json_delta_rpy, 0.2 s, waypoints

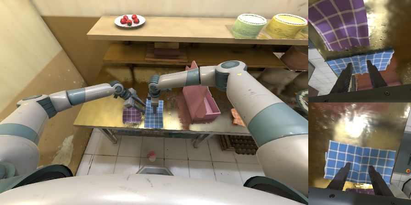R 574 21 59, 0 0 -100, -100 -2 0, 57. L 571 104 62, 1 -55 -84, 100 2 0, 44. Base. Head 3 54. Camera 130 5 761, 58 3 -81, 5 -100 0

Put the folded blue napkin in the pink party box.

{"right": {"position": {"x": -0.9, "y": -0.2, "z": -5.0}, "grip": 0.40}, "left": {"position": {"x": 0.2, "y": -2.1, "z": -5.1}}, "base": {"forward": -0.1, "left": -0.1, "turn_left": 0.0}}
